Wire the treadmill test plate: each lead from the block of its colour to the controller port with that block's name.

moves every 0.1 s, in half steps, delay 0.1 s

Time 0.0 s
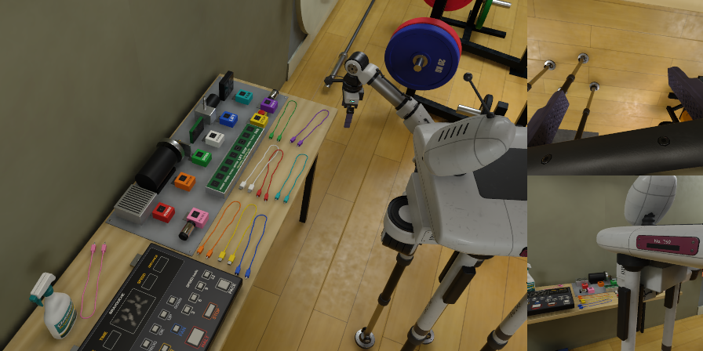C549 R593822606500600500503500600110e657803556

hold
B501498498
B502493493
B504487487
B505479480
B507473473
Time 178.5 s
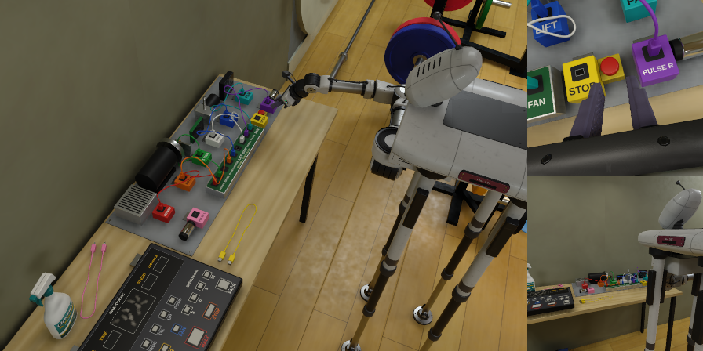C549 R529869671441575529544499590026e652824637

R473504385486524479500e419462515
R472502387485526477500e406458513
R473502385483530476500e396460509
R473500385480532475500e387470504
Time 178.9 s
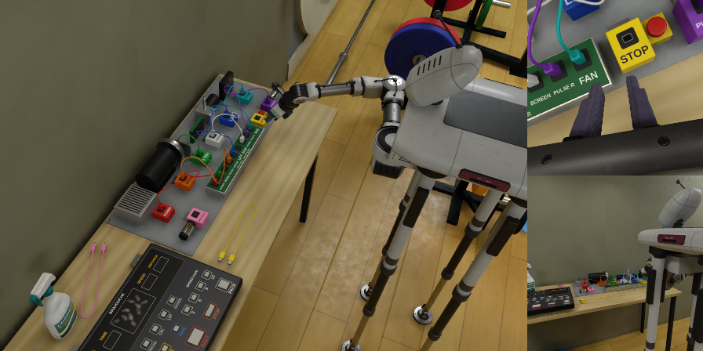C549 R523869648457585530558500581026e638816640

R471500386476532474500e382478497
R471502386474534474500e383486490
R473502385472536477500e389494484
R472500383471536477500e396502480
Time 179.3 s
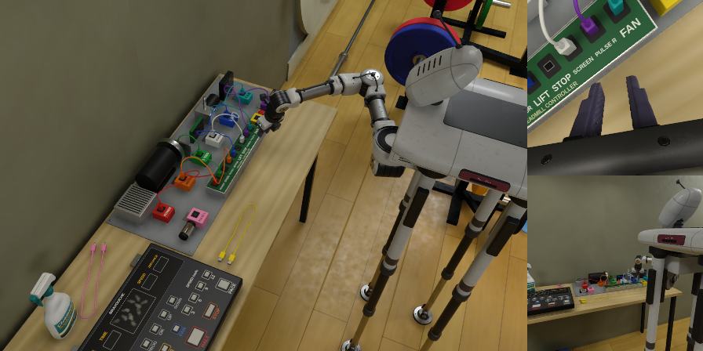C549 R517869625479595523575500566026e615811640

R472502383467536478500e403510476
R472502383465538481500
R472502383464538483500
R472500381464538483500e433532476
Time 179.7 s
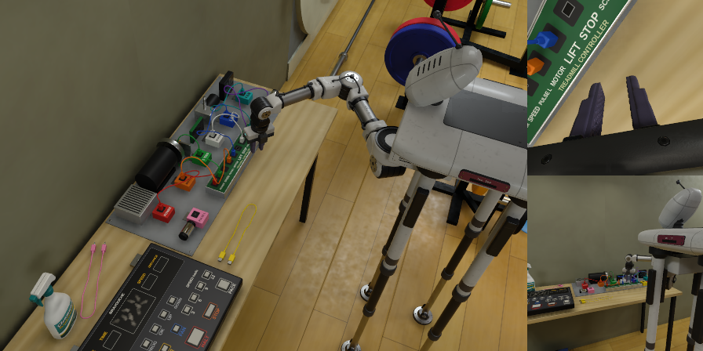C549 R511869601497600505590500544026e595812636

R472502381463538486500e443530477
R472502381462538490500e452534478
R472502381461538495500e464546483
R472502381462536497500e468546484
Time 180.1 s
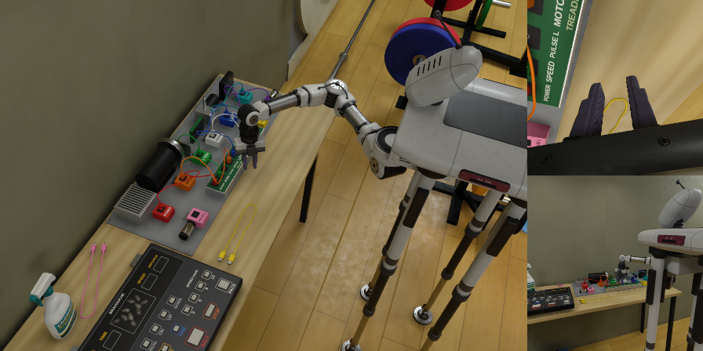C549 R505870577504598479598500519026e583819631

R471504379462534498500
R471506377465534500500
R471506377468532503500
R471512377468530505500e475544478
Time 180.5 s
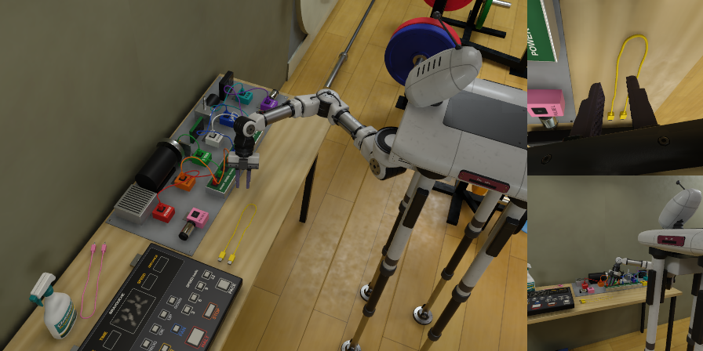C549 R499870553498589454600500494026e576829628

R471518377471528506500e471542473
R469522378474526505500e468540470
R471526379479522506500e462538463
R473524385481518507500e459530458
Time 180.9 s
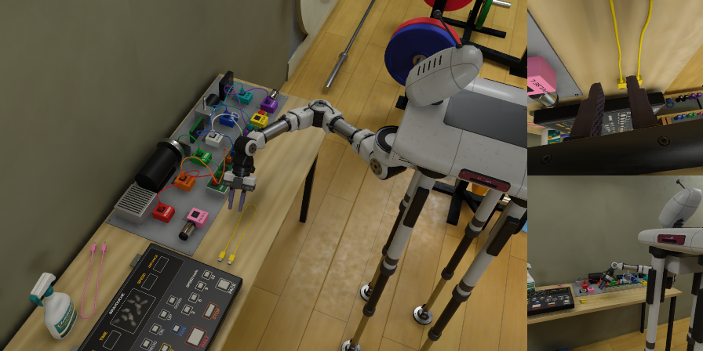C549 R493873528485578439597500475026e570837622

R477522398487512506500e458520456
R479522414493508504500e461514457
R487514449
R494506481
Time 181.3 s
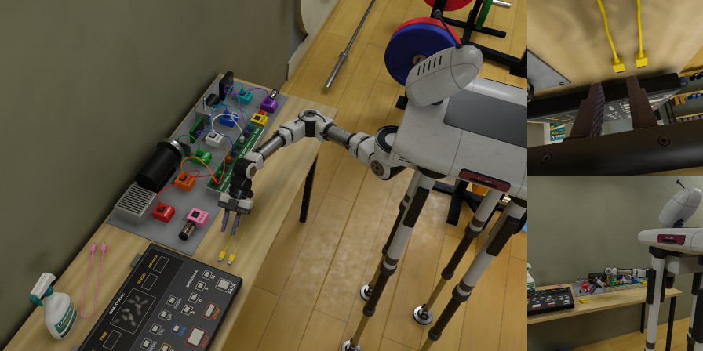C549 R488878507476571434594500466026e561842613

hold
hold
hold
hold
hold
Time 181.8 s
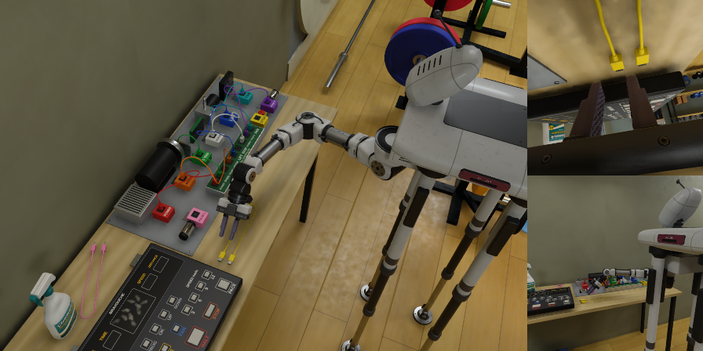C549 R487879505475571434594500465026e560842612

hold
R498500501
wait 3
R496512478
R490526457500498500500
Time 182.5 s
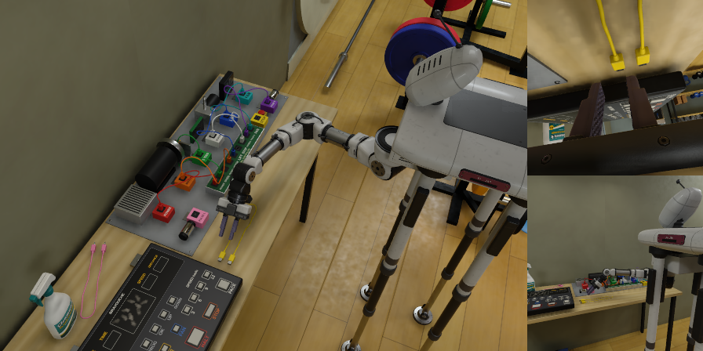C549 R487879505475571434594500465026e560842612

R489538447
R490542457e478516467
R494540473e488514479
R496534487e494514487
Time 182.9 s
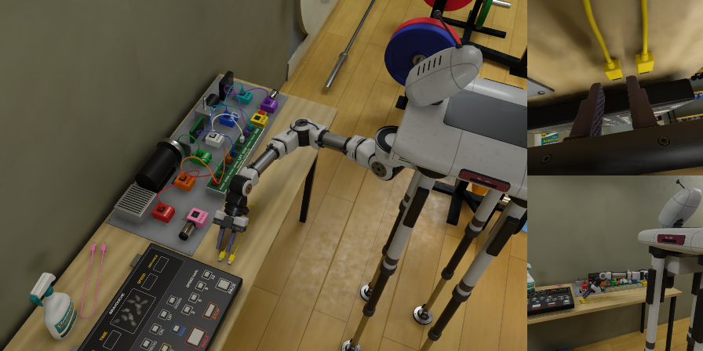C549 R484886496476571434594500466026e555845605

R497520497e501510498
Re502504501
hold
R502500499500500500474
hold
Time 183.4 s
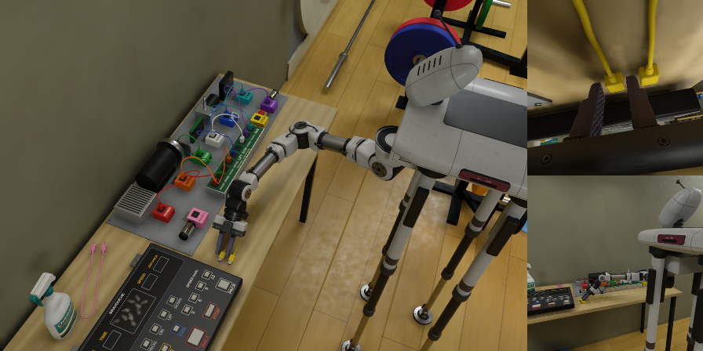C549 R484889495476571434594500466026e555847604

hold
hold
hold
hold
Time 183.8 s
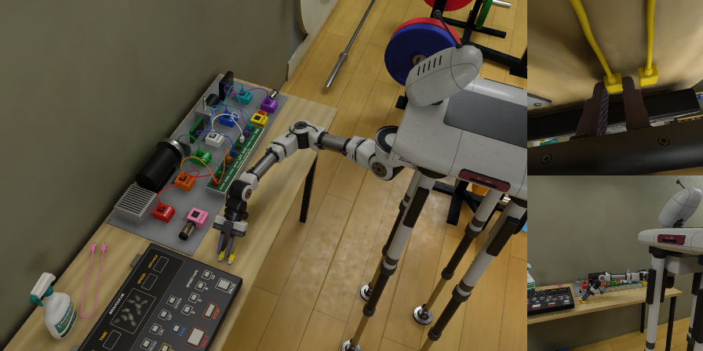C549 R484890495476571434594500466017e555847604

hold
hold
R499472504500498500500
R502446514502496499500
R512430542510490497500e505452524
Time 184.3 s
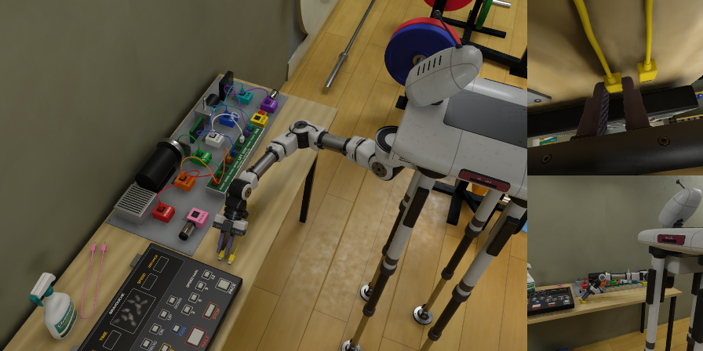C549 R484886495476571434594500467017e555846604

R523438572517484495500e512442534
R530448597525476493500e520440540
R534462609531470493500e521442536
R534468611536464494500e516438527
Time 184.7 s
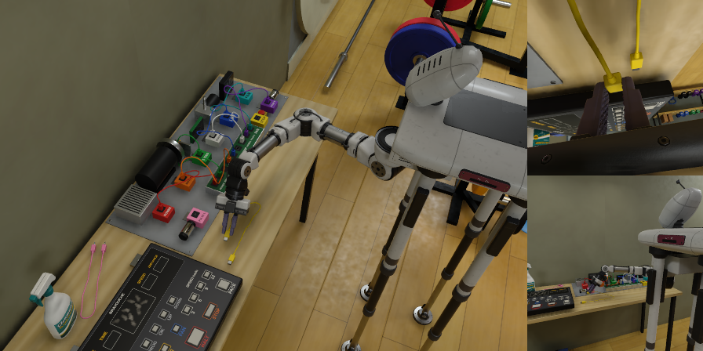C549 R489875510487580441598501479017e557836610

R534474611541460497500
R533476607543456498500
R533478605546456501500e509430508
R533478601547456505500e513428509
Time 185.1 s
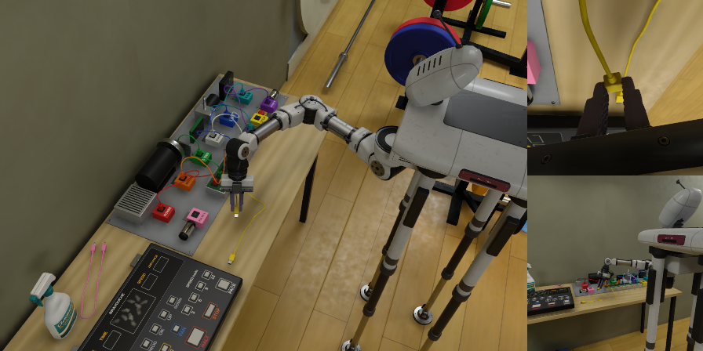C549 R496869531502593464600501506017e560824615

R533480599548454509500e520432513
R532480595548454513500e527436515
R528482596546454516500e538440522
R524484597543454521500e548446528
